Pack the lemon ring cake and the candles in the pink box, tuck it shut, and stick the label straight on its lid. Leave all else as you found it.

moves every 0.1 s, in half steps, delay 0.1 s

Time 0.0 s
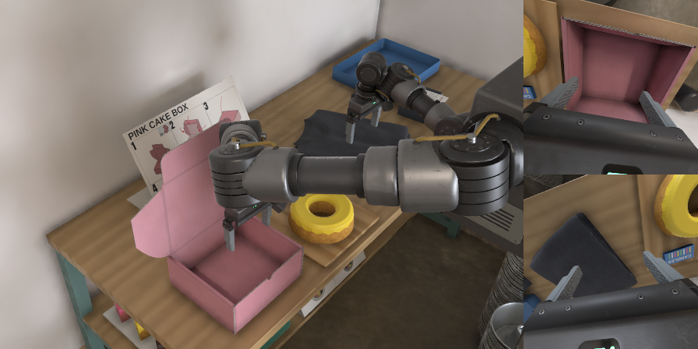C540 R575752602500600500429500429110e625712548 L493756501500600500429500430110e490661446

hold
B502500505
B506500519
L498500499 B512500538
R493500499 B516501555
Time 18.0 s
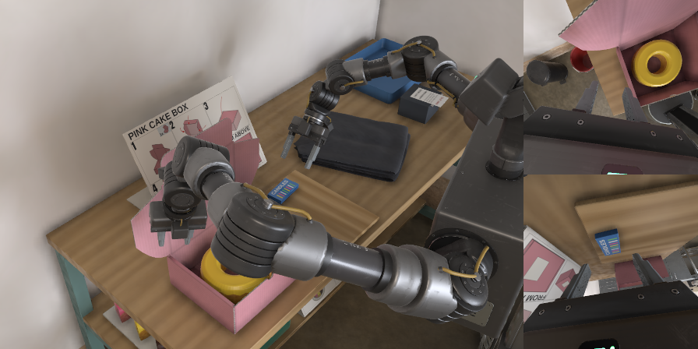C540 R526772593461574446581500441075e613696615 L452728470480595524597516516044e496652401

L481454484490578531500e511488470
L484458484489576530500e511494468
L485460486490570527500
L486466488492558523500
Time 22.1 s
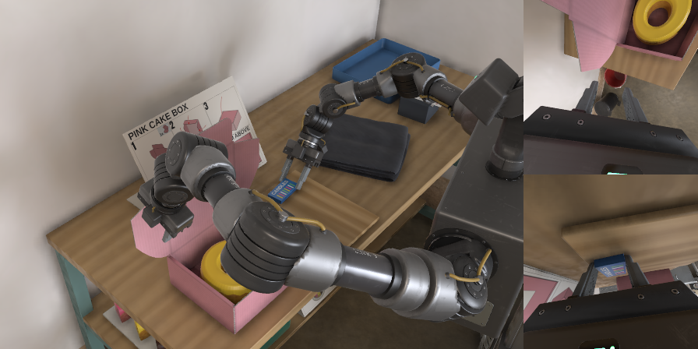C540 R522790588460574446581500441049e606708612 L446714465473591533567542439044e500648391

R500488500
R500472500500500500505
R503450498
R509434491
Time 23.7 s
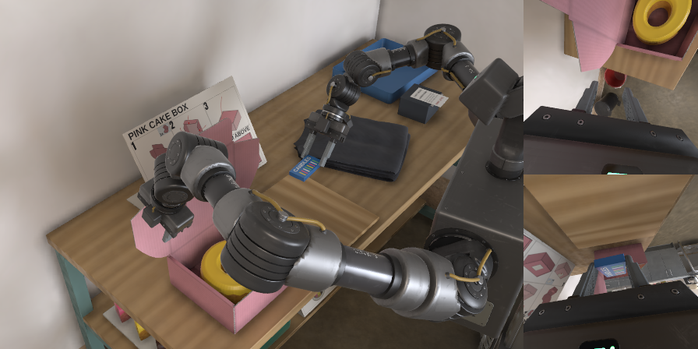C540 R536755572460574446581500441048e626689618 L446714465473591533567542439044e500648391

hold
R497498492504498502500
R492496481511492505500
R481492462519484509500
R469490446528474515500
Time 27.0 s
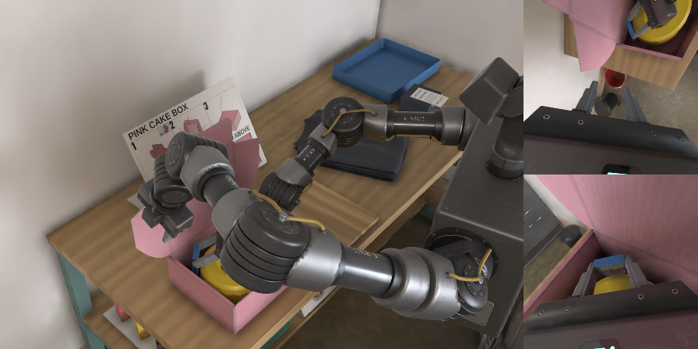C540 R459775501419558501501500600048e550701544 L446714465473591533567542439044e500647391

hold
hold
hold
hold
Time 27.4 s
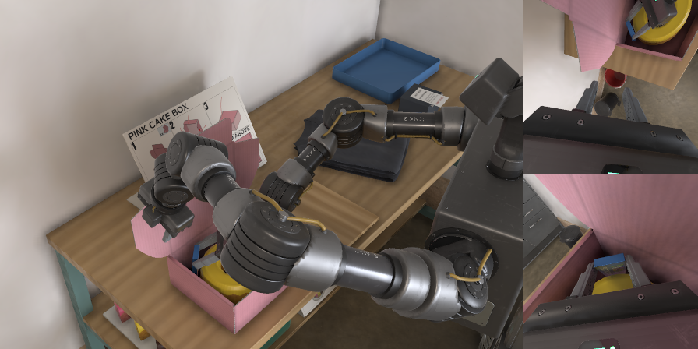C540 R459775501419558501501500600055e550702545 L447714465473591533567542439044e500647391

hold
hold
hold
hold
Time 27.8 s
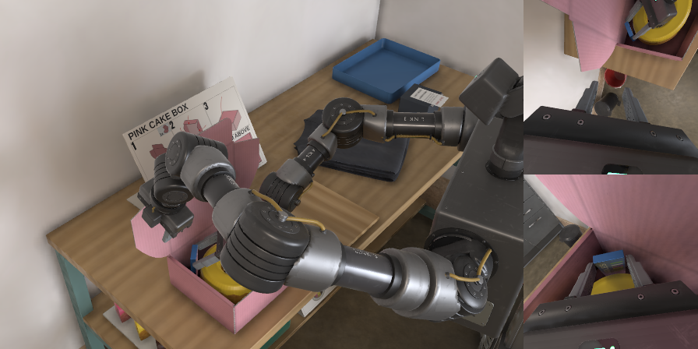C540 R459775501419559501501500600055e550702544 L446714465473591533567542439044e500647391

hold
hold
hold
hold
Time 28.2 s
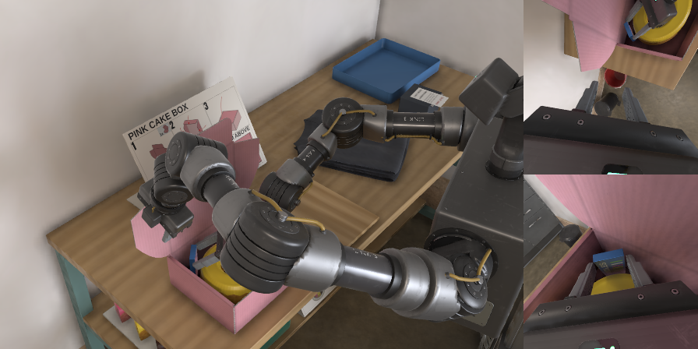C540 R459775501419559501501500600055e550702544 L446714465473591533567542439044e500647391

L498500501
R510492500 L493502507
R523484501 L484504516
R536470502 L467506533
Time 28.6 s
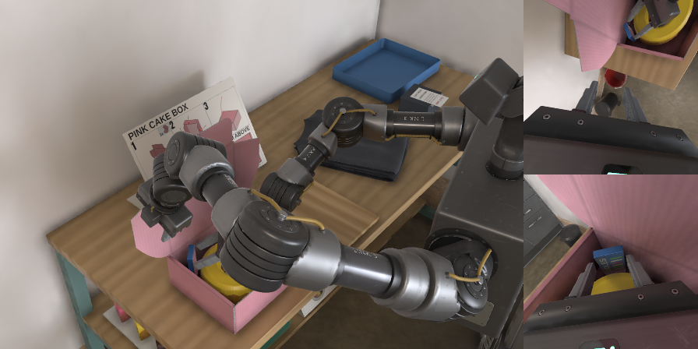C540 R460774501419559501501500600055e550702545 L445714466473591533567542439044e500648391

R540456501 L451506549
R543432502 L442508556
R543412502 L443508555
R549400510502498496500e512424531 L457506540501502502500
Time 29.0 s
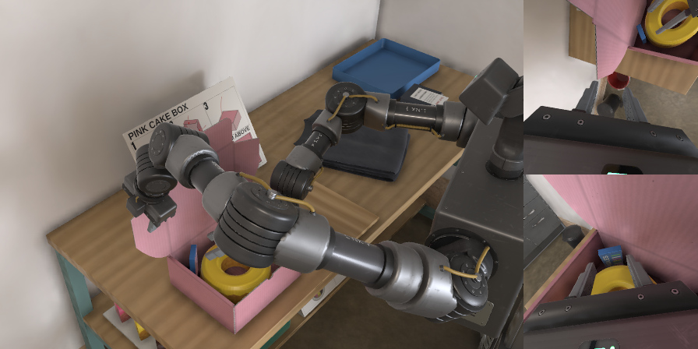C540 R468764501419559501501500600055e552695551 L436716475474591532567541438044e497649403

R558398520506494491497e521410537 L474502526
R572404540512486479500 L488500511501500502500
R585412558516480471500
R590418571520476466500
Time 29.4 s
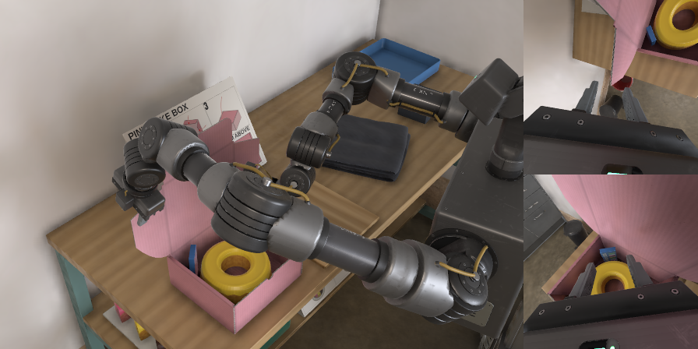C540 R481745506424565499494495600055e556679558 L431716479473591533566542438044e496651413

R589422577521472463500 L501498502
R583422583520466459500
R580424588519462455496
R567428595520456452500e568428540
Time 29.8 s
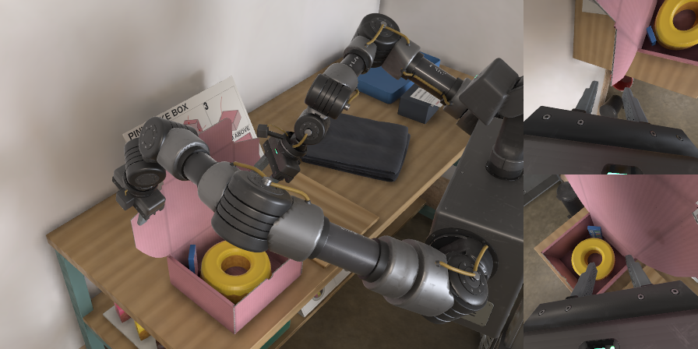C540 R497730521443582496472486595048e568661572 L431716480473590533566542438044e496651413

R554430601517450448495e553432516
R531442603512448448500e527446486
R509456596507450451500e499452450
R478472594503462463500e474464425
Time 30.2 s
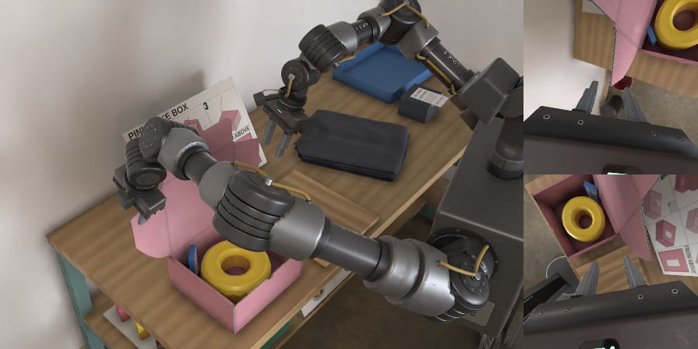C540 R507718541475596491439491579043e579648577 L431716480473590533566542438044e496651413

R456482587501474477500
R454490567
R466496541502494496500
R483500522503498500500
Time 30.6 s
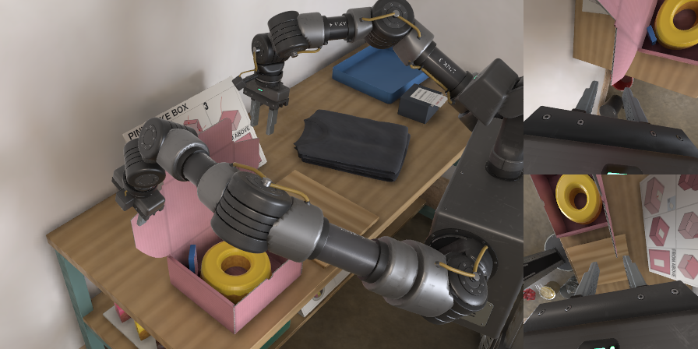C540 R500714556490599489427501568043e572645563 L431716479473590533566542438044e496651413

R494500509
hold
hold
hold
R499514498 L495512503
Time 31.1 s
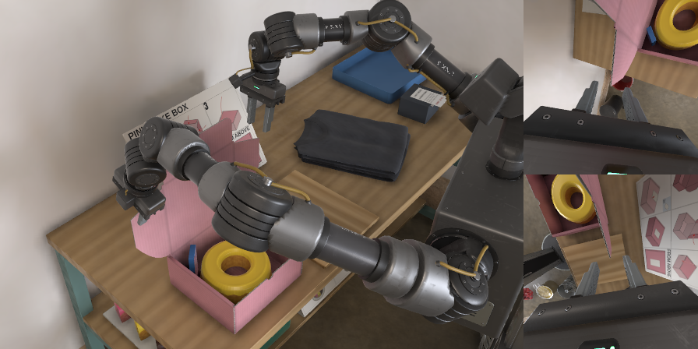C540 R498714558490599490426500568043e570646560 L431716480473590533566542438044e496651413

R499530496500500500497 L491526509500500500496
R497550495 L489540515
R494558492500500500496 L487548516500500500495
R495554493 L487544516
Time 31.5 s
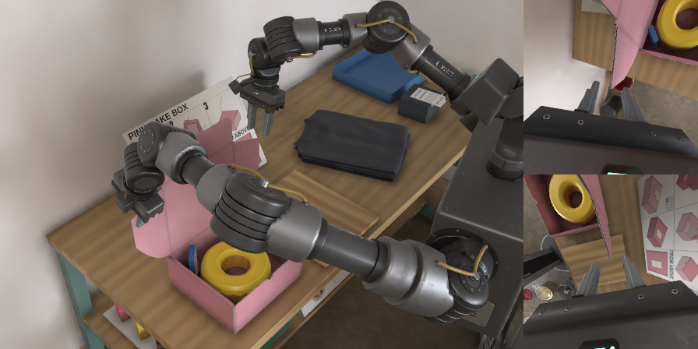C540 R498719557490599490426499568040e569648562 L430720481473590533566542438040e494654415

R497538495500500500464 L491534511500500500480
R498520497 L496516505
hold
R502500499
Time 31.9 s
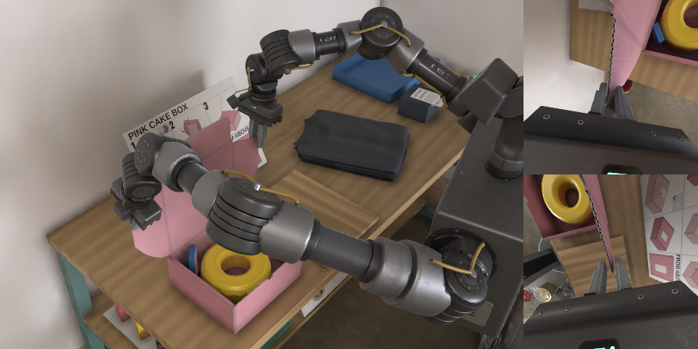C540 R497728556491599490426500568008e568653565 L428728484473591533566542438016e493658417

R503500498500504500500 L503500498500496500500
R510498490500520500500 L515502490498482494500
R519500479500538500500 L529502479498464487500
R524500468500550500500 L542502473498452480500
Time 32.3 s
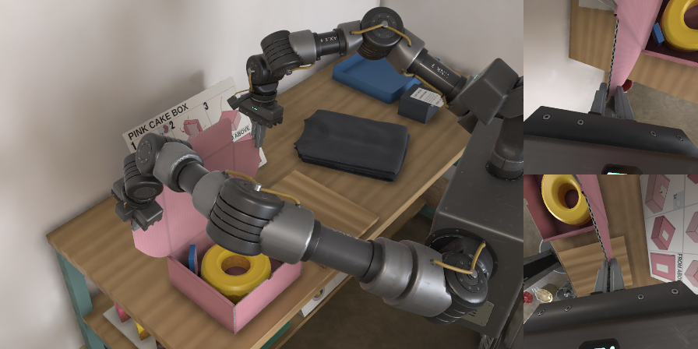C540 R498728555490599491430500571002e568653566 L429728483473591532569541441016e493658417

R525500463498558501500 L549502473498446472500
R520498459497562500500e508492504 L551502479502444464500
R516498457497564500500e503486490 L551500486506442459484
R511498453497566500500e498480477 L551500493510440459500
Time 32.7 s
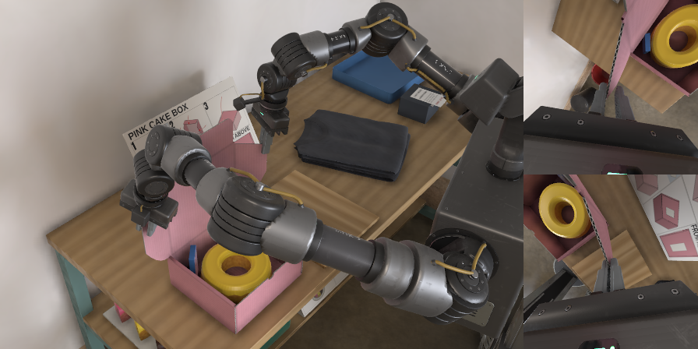C540 R502728549486599496460499592002e571652570 L437728478480595522592527470016e493657416

R509498450499566498500e489488471 L549500497511440463500
R501498450499564498500e486486459 L546500502510438473500
R498498452499562498500e484488453 L540500508510438486500
R494498453499560498500e482490447 L538498512507440495500e502496464
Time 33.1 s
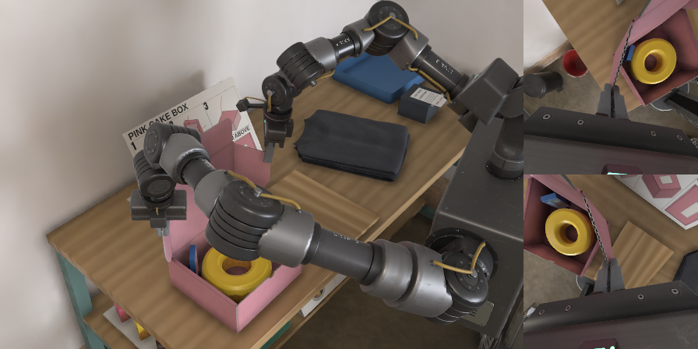C540 R504728540485599502503499600002e570650564 L447728477495597523599503511002e492659414

R490500455497560500500e480492443 L539500517506440498500e504488475
R487500458497558500500e478496442 L538500519506442501500
R486502459498556501500e480498441 L538500522506442501500e504492495
R487504460502552503500e482498444 L535504519508448504500e507488495
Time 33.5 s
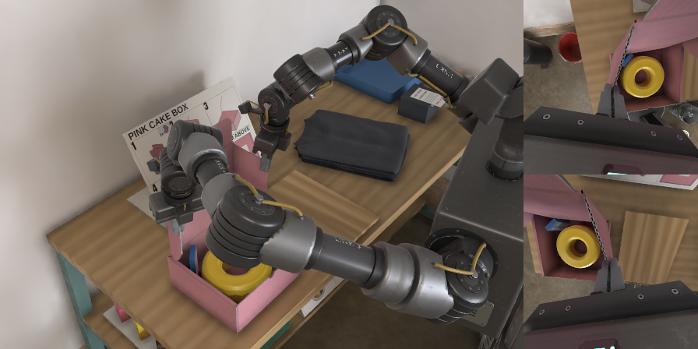C540 R502728531487599507543499590002e566648553 L455728479487597521587501550002e493657410

R492506461505544507500e486500453 L536508513510456507500e504492488
R503514463509530513500 L534516500515470511500e499506464
R516520467515518518500 L534522489519482516500
R526526467519506521500 L534530479522492521500
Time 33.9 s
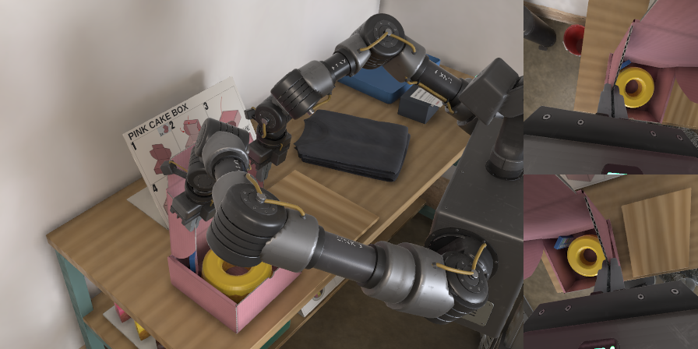C540 R500730524485598515569500573002e563648544 L462729482476595521568501574002e493656408

R531532468522500524500 L534536471523498523500e491550421
R534536471523496523500e498490460 L530540469525504524500
R533536474523494523500e498486442 L528542470522506524500
R528532478520494518500e497492441 L525538473519506521500
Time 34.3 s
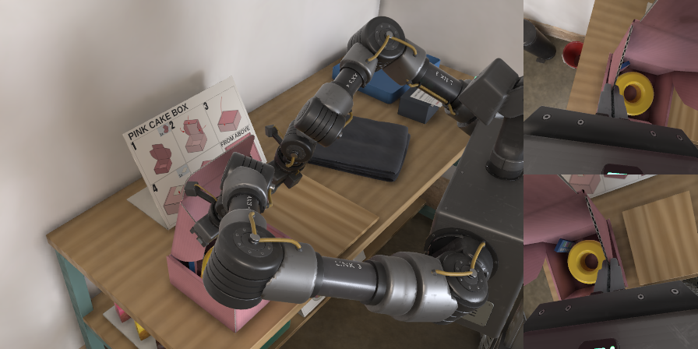C540 R506736518469590529570501571002e562647539 L468736477460584535565500576002e492664393

R524530483516494516500 L523536477514504517500
R515518490511496509500 L514524485507504510500
R508508497
hold
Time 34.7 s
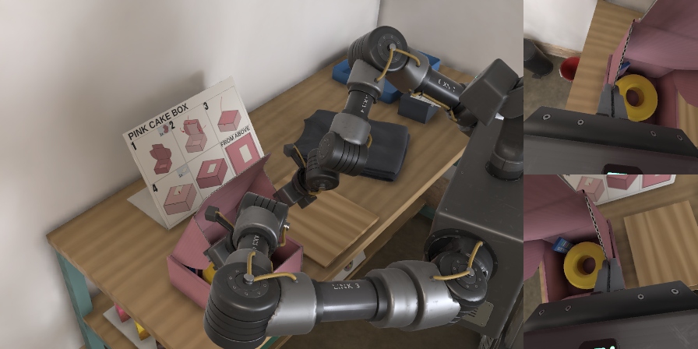C540 R510742514458582539568500573002e561647529 L472741472450573546567500574002e492672384

hold
R500498500
R499498498499500498522
hold
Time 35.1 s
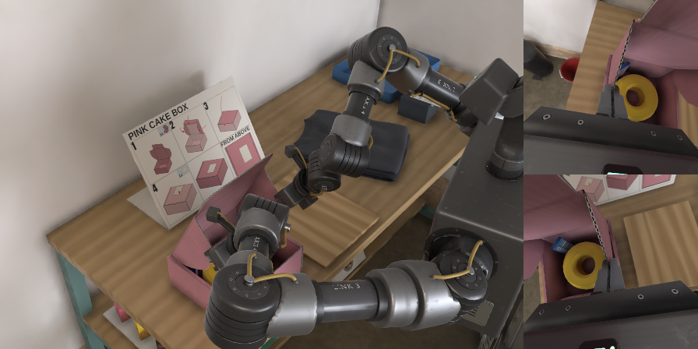C540 R511742515457582539568500574002e561647529 L472741473450573545568501574002e492672383

hold
hold
hold
hold
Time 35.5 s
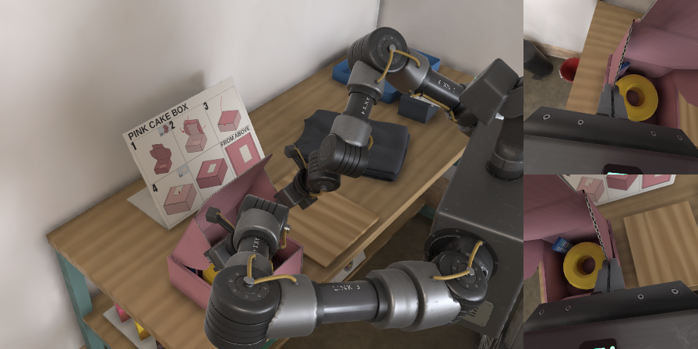C540 R511742514457582539568500573002e561647529 L472741472450573546568501574002e492673383

hold
hold
hold
hold
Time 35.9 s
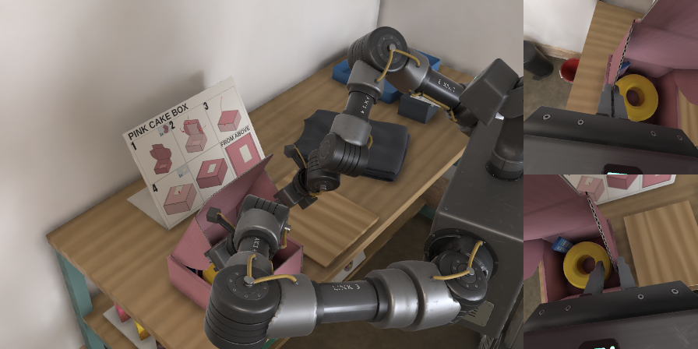C540 R511742514458582539568500574024e561647529 L472742472450573546568501573002e492673383

R507496495499500498500 L502504499499500496500
R515490487495500493500
R528480478490498490500
R539470472485492486500
R543466484487478492500
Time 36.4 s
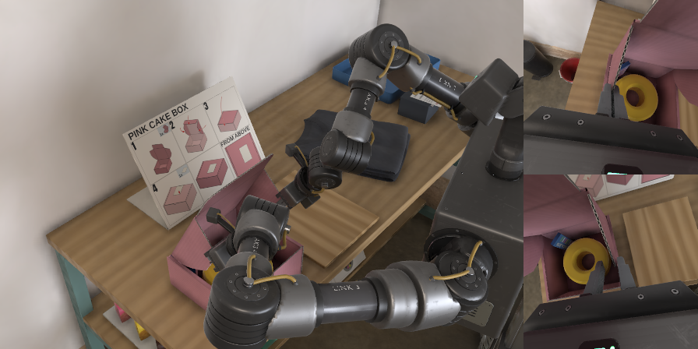C540 R513740512461585536567500574024e562646530 L472742472450573546568500574002e492673383

R537468508492458503500
R534470527498442514500
R535468536499430520500
R529460538499426523496e567492651
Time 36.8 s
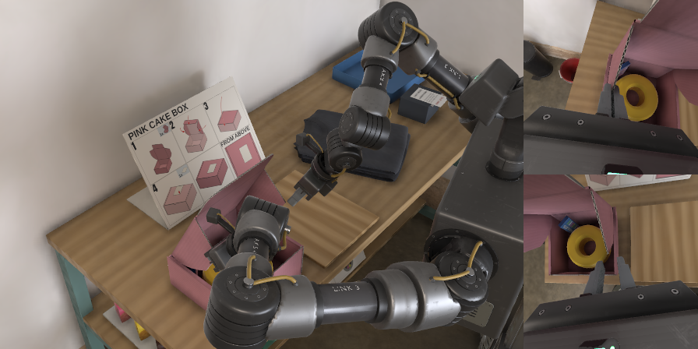C540 R521734512453586520547505588024e569639544 L472742472450573546568501573002e492673383

R517452537497424524500e581516673
R490440534496424522492
R459426532498424521500 L500504500
R435414533499424523484
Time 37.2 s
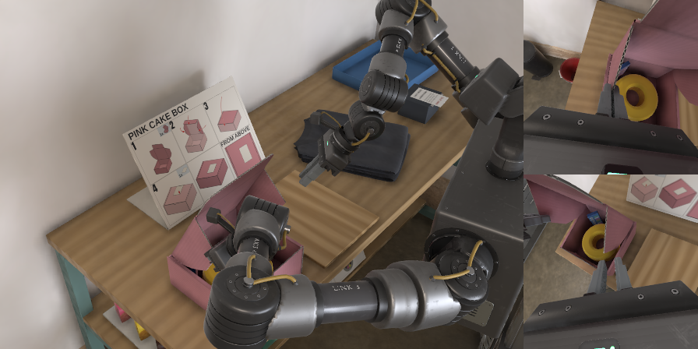C540 R524725519437577491497509600016e584641576 L472742472450573546568501573002e492673383

R427408532498422526500
R430412530497426524500e547556567
R437420525498432521500e523534533
R437444501497448517500e484518499
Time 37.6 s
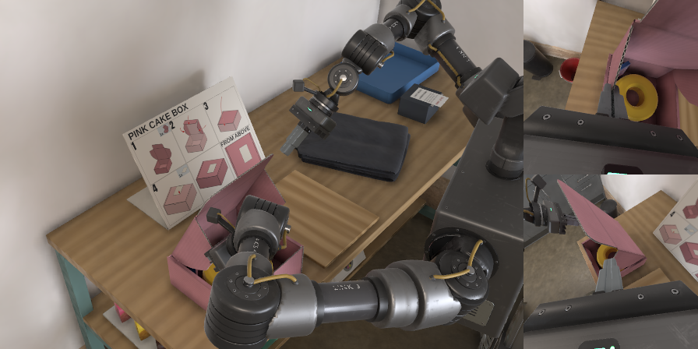C540 R512708525439567458447505585000e598655598 L472742472450573546568501574002e492673383

R429472465498468511500
R434500434499484506500
R457520422500496503500
R492532427500506503500
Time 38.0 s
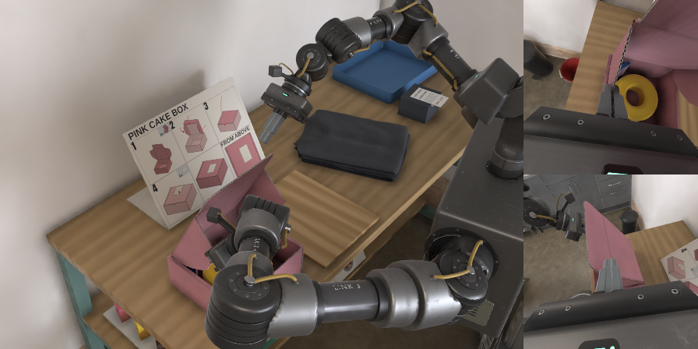C540 R499701521447562443427500568000e590657594 L472742472450573546568501574002e492673383

R527538442500512500500
R542546456500516500500
R541558464500520500500
R532572472498522501500
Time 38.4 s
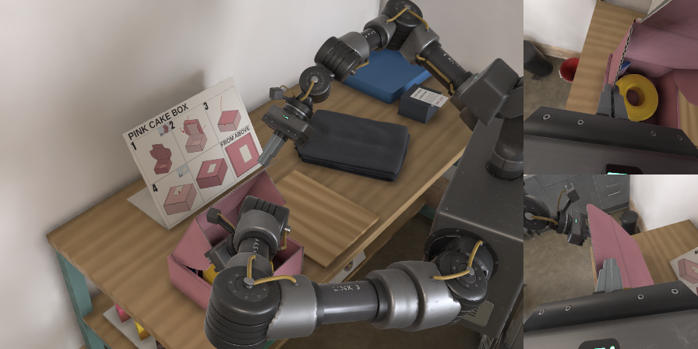C540 R501707509443562446431500573000e585659590 L472742472450573546568500573002e492673383

R518584485498524501500e474528491
R507580495499522498500
R496566505499518498500
R493548510499512498500 L500500500499500498522
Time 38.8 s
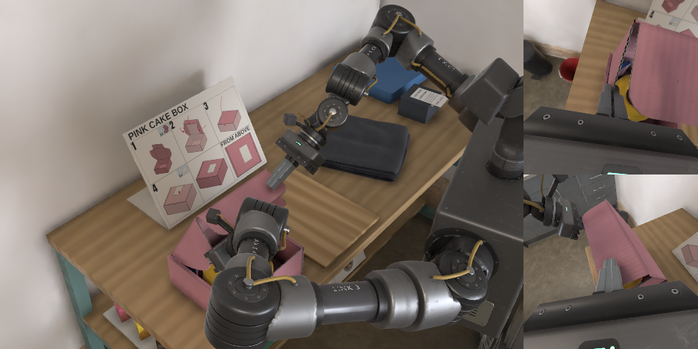C540 R505721505434560455443500582000e581664589 L472742472450574546568500573002e492673383

R497528507502506499500
hold
R501506502
hold
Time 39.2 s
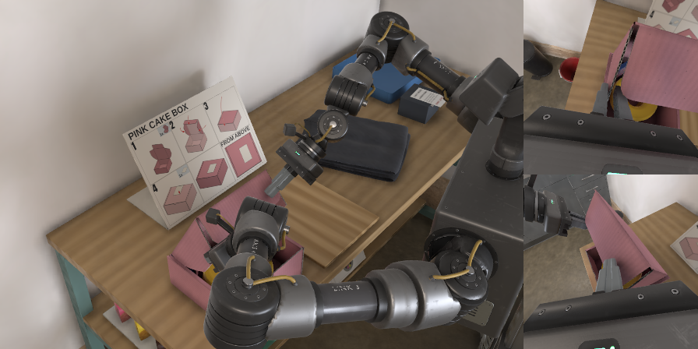C540 R504726506432560458448500585000e578667589 L472742472450574546568500573019e492673383

hold
L502498499498500497500
L508496494495500493500
L518490485488500486500
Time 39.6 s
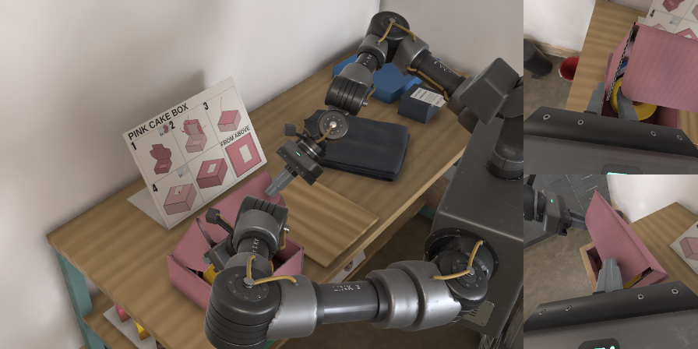C540 R504726506432560458448500585000e578667589 L472742472451575545568500573024e492673383

L529484475481500479500
L529480468479496473500
L521484463482488471500
L506494459487476465504
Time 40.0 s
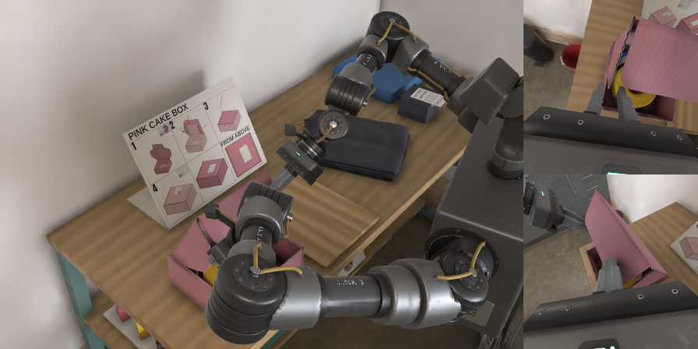C540 R504726505432560458448500585000e578667589 L477739468461584537568499574024e494666384

L486502456496460459500
L471508452501446453500
L461510449500438448500e503508483
L466518463501434446512e496512501
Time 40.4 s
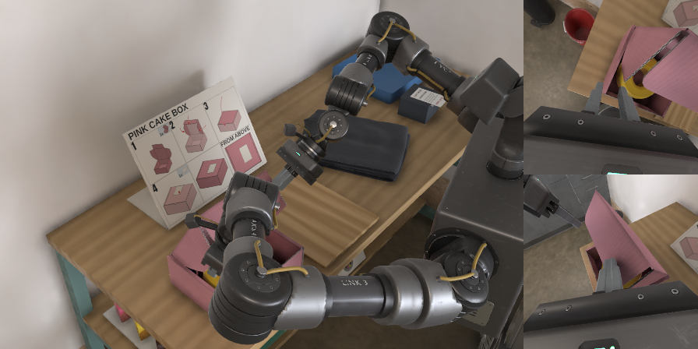C540 R504726505432560458448500585000e578667589 L475739459477594526546487588028e495665381

L473532490501432446500e486518525
L480546514501434446516
L481552525502434444500
L484550529503434446514
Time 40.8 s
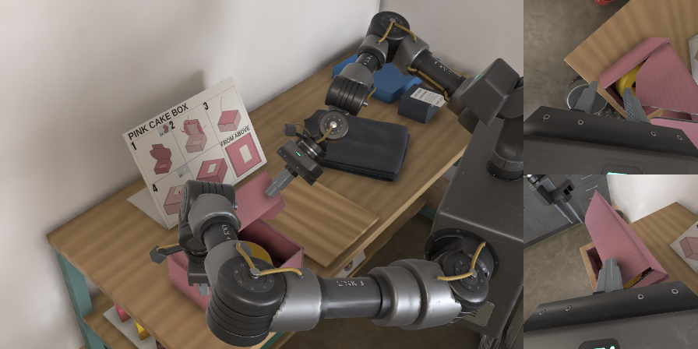C540 R504726505432560458448500585000e578667589 L469744455503597522496478597054e493669385

L485550528502432447500
L484544526501438450512
L486538525502446454500
L491538526502456464512
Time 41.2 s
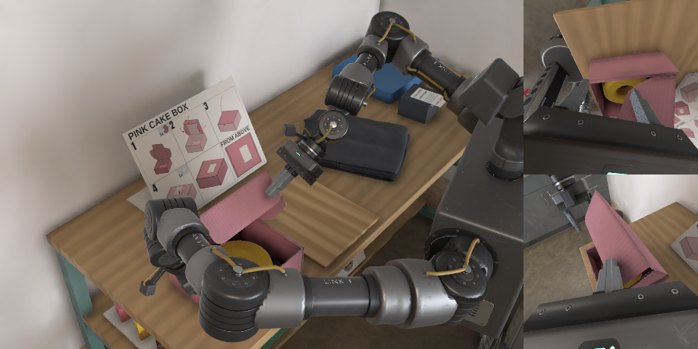C540 R504726505432560458448500585000e578667589 L466754461527592530447488584080e488679393

L504544529502468474500
L515548531501480484507
L521546529
L519542523
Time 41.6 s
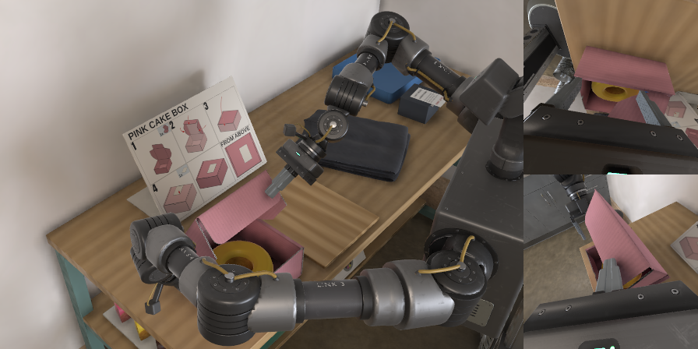C540 R504726506432560458448500585000e578667589 L466762466536585539427500569100e486688397

L512534514
L505528507
L502522503
R503510500 L501516502
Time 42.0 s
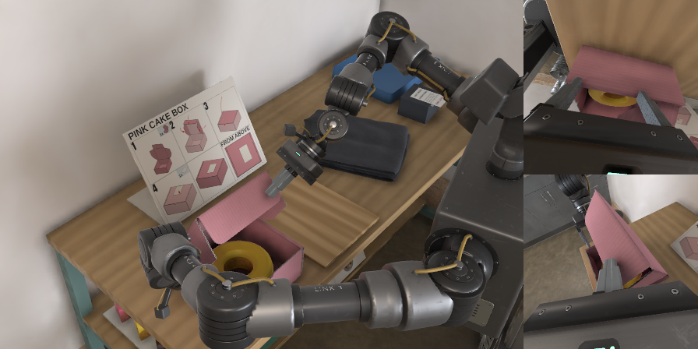C540 R504726506432560458448500585000e578667589 L469769469536585539427500568099e486693398

R508522494499502498500
R517540486499504498500 L501516502
R527556476500506500500
R530566474502508499500
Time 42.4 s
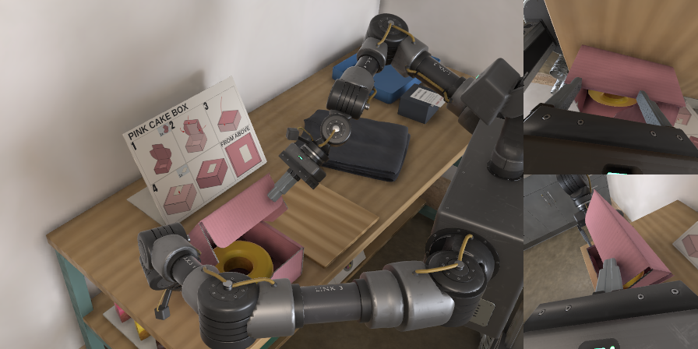C540 R506729504431560459448500586000e577669588 L469769470536584540427500568099e486694398

R530572474502508499500
R527574479500506500500e469544478
R522576482500506500500e473554482
R515568490500506500500
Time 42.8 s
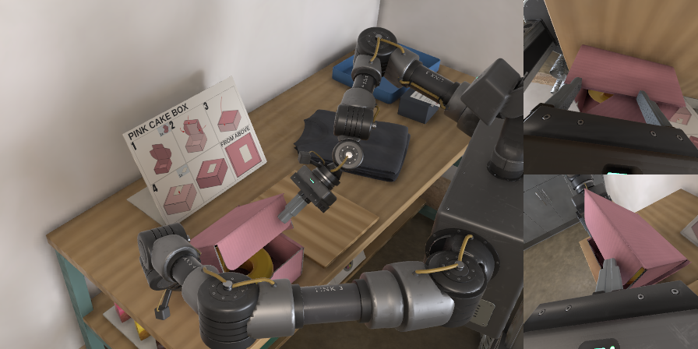C540 R512742498429559462452500588000e571677584 L469769470537584540427500568099e486694398

R510556493500506497500
R505540497
hold
R498510504
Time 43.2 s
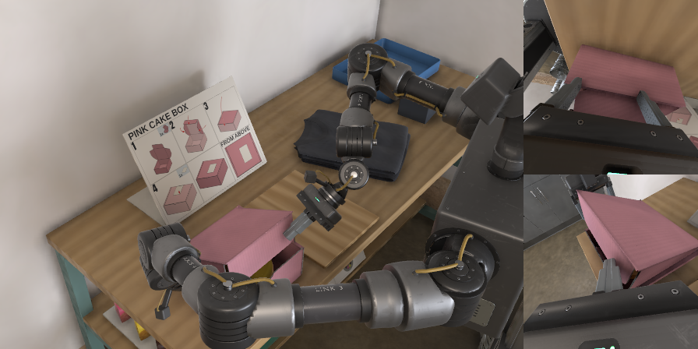C540 R515752495428559464455500589000e568686582 L469769470537584540427500568099e486694398

hold
R495504506500502500500
R495504506
hold
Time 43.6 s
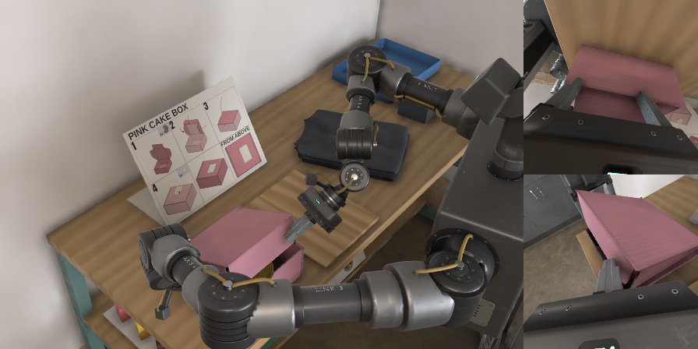C540 R516753495428559464455500589000e568687582 L469769470537584540427500568099e486694398

R496506505
R498516504
R501530502502502499500
R503542500502504499500
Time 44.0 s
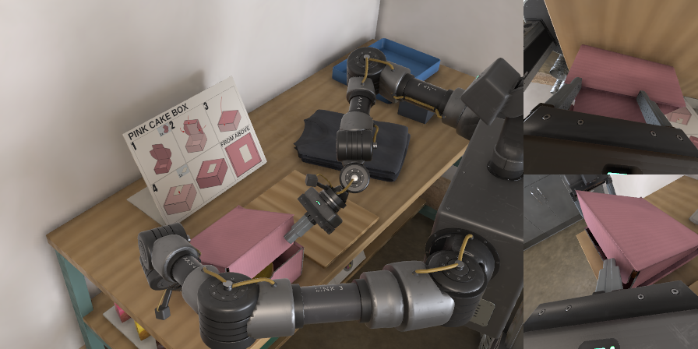C540 R516754495428559464455500589000e568688582 L469769470537584540427500568099e486694398

R503546498
R503546498
R503542500
R503538500e502534499
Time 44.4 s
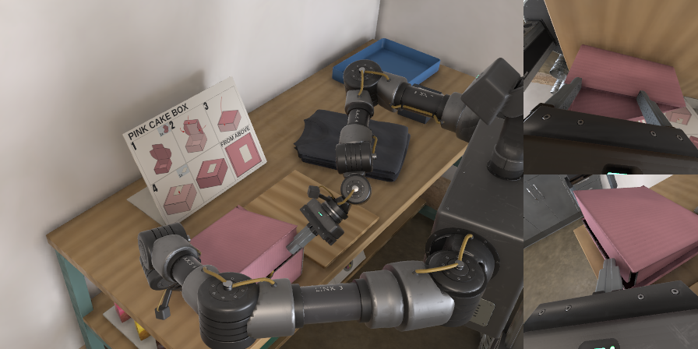C540 R517762493427559465456500590000e567697581 L469769470537584540427500568099e486694398

R503530500
R500520500
hold
R496504505500502500500
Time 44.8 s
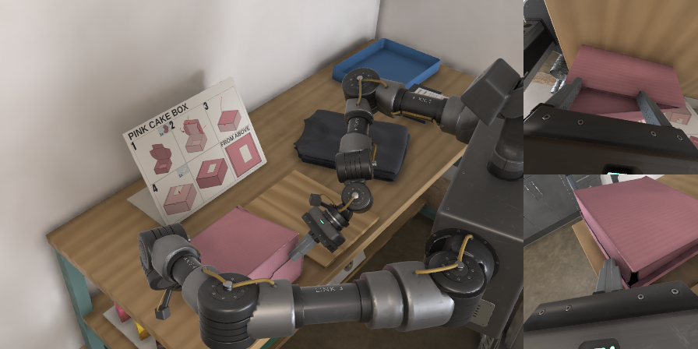C540 R519767493427559465456500590000e567703581 L469769470537584540427500568099e486694398

hold
hold
R505498497
R512486489
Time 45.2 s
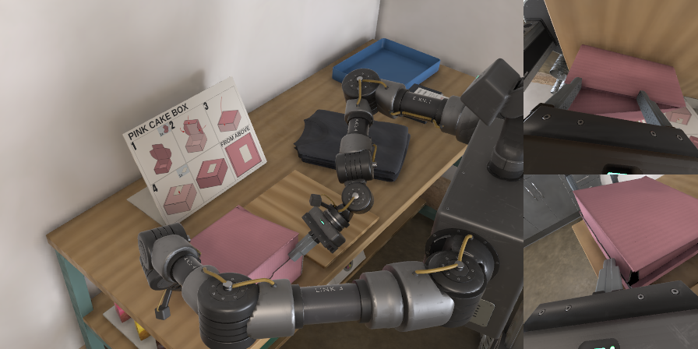C540 R519767492427559465457500590000e567704581 L469769470537584540427500568099e486694398

R511452487
R503420493
R487404502502502496500
R467410509505502489500e498352460
